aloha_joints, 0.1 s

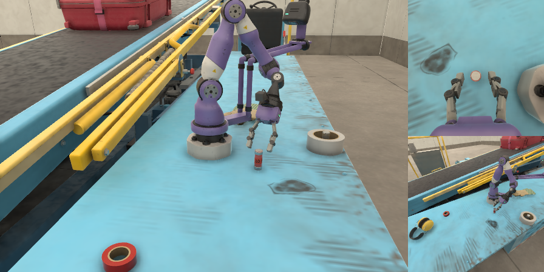R joints -62 11 141 44 44 99, 184 44 821, 28 -56 -78, -90 -44 0, 49. Camera 801 -568 1186, -77 52 -36, 57 82 -1
[-1.082, 0.197, 2.455, 0.774, 0.761, 1.722, 0.59]

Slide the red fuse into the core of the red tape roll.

[-1.049, 0.265, 2.478, 0.718, 0.673, 1.778, 0.53]
